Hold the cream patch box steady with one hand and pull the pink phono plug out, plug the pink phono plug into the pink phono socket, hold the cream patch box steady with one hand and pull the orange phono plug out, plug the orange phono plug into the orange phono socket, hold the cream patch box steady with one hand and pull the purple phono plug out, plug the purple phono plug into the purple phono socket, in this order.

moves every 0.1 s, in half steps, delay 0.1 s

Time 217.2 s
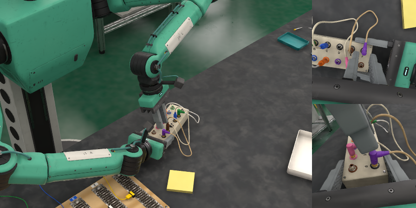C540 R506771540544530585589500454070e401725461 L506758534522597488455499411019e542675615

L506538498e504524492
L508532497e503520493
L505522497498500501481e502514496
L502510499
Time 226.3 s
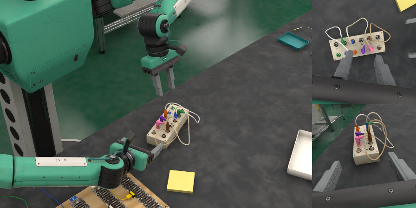C540 R495759518544530585589500454088e383716454 L508735549516597482427499432040e543665640

hold
hold
hold
hold
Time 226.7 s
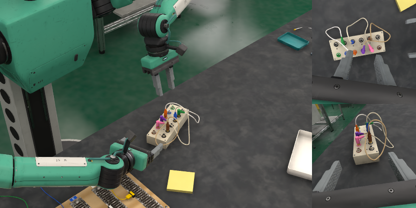C540 R495759518544530585589500454088e383716454 L508735549516597482427499432040e543665640

hold
hold
hold
hold
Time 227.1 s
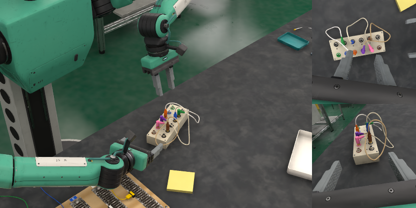C540 R495759518544530585589500454088e383716454 L508735549516597482427499432040e543665640

done
